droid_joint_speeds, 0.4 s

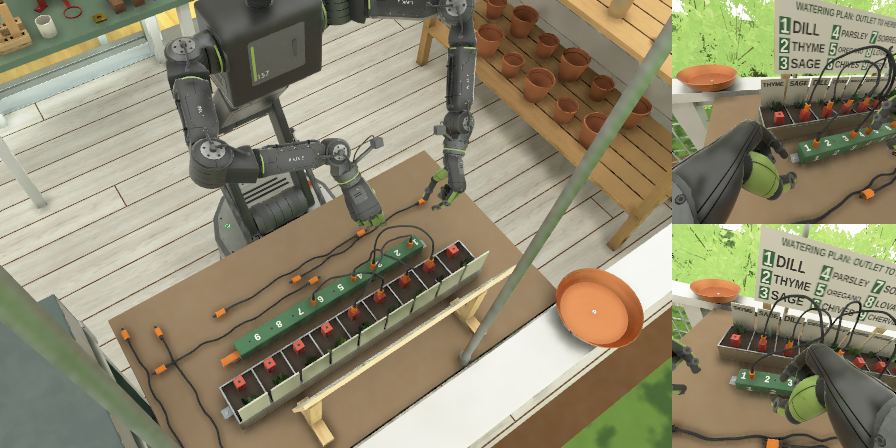R joints 89 20 -103 99 42 -64 117, 546 30 954, 11 38 -92, 97 -24 2, 12, tips 15 28 124, 15 66 126, 6 43 74, -10 40 66, -21 39 60. L joints 104 46 -145 89 46 10 109, 560 199 906, -3 -67 -74, -100 1 3, 12, tips 15 -28 125, 15 -65 125, 7 -44 74, -10 -40 66, -22 -39 60. Torso joints 443. Base. Camera 1141 -536 2206, -43 31 -85, 55 83 3

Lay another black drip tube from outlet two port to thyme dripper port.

[0.18, 0.20, -0.02, 0.31, 0.18, -0.27, -0.20, 0.88, 0.000, 0.000, 0.000, 0.000, 0.000, 0.000, 0.000, 0.000, 0.000, 0.000, 0.000, 0.000, 0.000, 0.000, 0.000, 0.18, -0.07, -0.09, 0.20, -0.06, -0.45, -0.06, 0.88, 0.000, 0.000, 0.000, 0.000, 0.000, 0.000, 0.000, 0.000, 0.000, 0.000, 0.000, 0.000, 0.000, 0.000, 0.000, 0.003, 0.000, 0.000, 0.000]
